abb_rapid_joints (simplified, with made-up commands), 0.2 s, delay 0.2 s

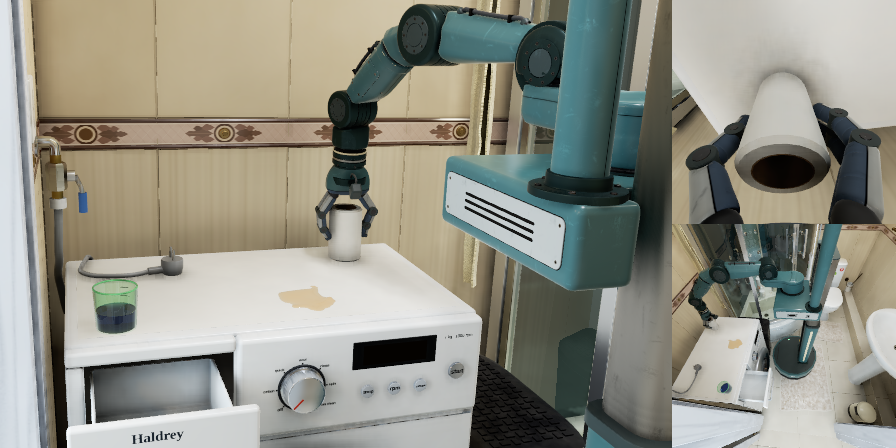R joints 1 -20 76 56 -4 42 -61, 630 131 51, 10 -2 -99, 12 99 0, 53, tips 0 -35 122, 10 32 123, -10 31 123. Torso joints 812. Camera -642 590 421, 91 -32 -26, -32 -95 4
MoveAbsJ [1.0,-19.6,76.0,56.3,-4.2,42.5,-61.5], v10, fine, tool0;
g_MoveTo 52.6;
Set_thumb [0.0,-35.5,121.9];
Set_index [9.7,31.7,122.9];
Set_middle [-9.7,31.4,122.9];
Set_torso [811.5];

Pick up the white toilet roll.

MoveAbsJ [1.2,-20.0,75.1,57.2,-4.2,42.4,-61.3], v20, fine, tool0;
g_MoveTo 35.1;
Set_thumb [0.0,-20.4,120.1];
Set_index [9.7,18.2,120.9];
Set_middle [-9.7,18.9,121.0];
